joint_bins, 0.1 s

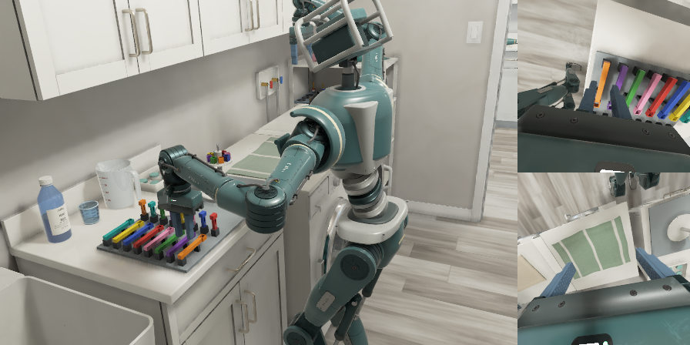R joints 164 53 -126 91 -49 116 -146, 346 -331 418, 0 0 -100, 0 100 0, 110. L joints 122 106 -115 119 86 -99 -71, 289 477 92, 1 -1 -100, 100 9 1, 26. Torso joints 420. Base. Camera -471 1254 680, 51 -77 -37, -85 -53 -6

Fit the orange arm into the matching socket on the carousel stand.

128 128 128 128 128 128 128 255 124 128 123 128 124 137 128 60 128 128 128 128
